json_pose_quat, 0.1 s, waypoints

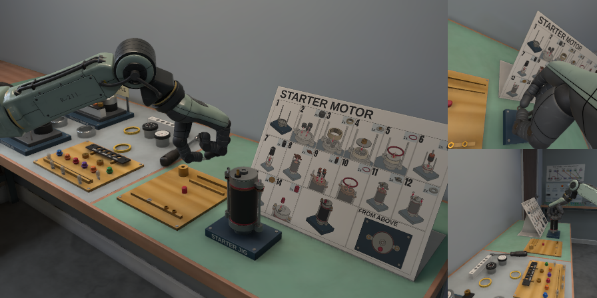R 627 159 150, 3 2 -100, 87 49 3, 0, tips 23 43 128, 25 66 131, 8 53 79, -13 50 70. Base. Camera 764 -689 580, -10 90 -42, 99 11 -1
{"arm": {"position": [0.627, 0.159, 0.150], "rotation": [0.008, 0.503, 0.864, 0.015], "gripper": 0.000, "thumb": [0.023, 0.043, 0.128], "index": [0.025, 0.066, 0.131], "middle": [0.008, 0.053, 0.079], "ring": [-0.013, 0.050, 0.070]}, "base": [0.000, 0.000, 0.000]}

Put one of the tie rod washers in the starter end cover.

{"arm": {"position": [0.659, 0.141, 0.157], "rotation": [0.009, 0.400, 0.916, 0.017], "thumb": [0.022, 0.046, 0.127], "index": [0.026, 0.064, 0.128]}}
